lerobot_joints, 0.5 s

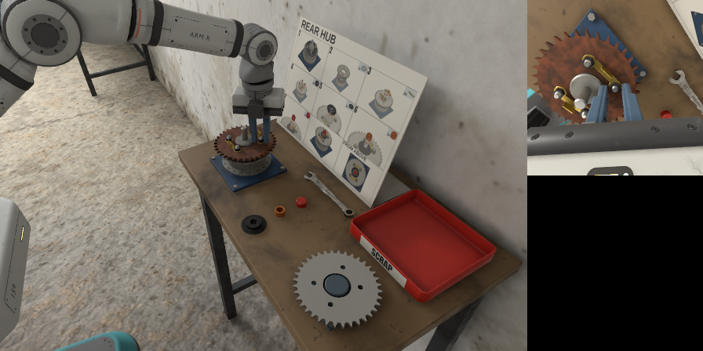R joints -9 50 63 0 67 -50, 737 107 96, -1 0 -100, 86 -51 0, 18. Torso joints 483. Base. Camera 498 -594 605, 25 72 -65, 93 -36 -4
{"j1.pos": -9.0, "j2.pos": 50.1, "j3.pos": 63.0, "j4.pos": 0.1, "j5.pos": 67.2, "j6.pos": -50.2, "grip.pos": 17, "t1.pos": 482.6, "forward.pos": 0.0, "left.pos": 0.0, "turn_left.pos": 0.0}

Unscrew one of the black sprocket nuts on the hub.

{"j1.pos": -9.2, "j2.pos": 49.8, "j3.pos": 63.7, "j4.pos": 0.3, "j5.pos": 66.6, "j6.pos": 0.9, "grip.pos": 17, "t1.pos": 482.6, "forward.pos": -0.1, "left.pos": 0.0, "turn_left.pos": 0.0}
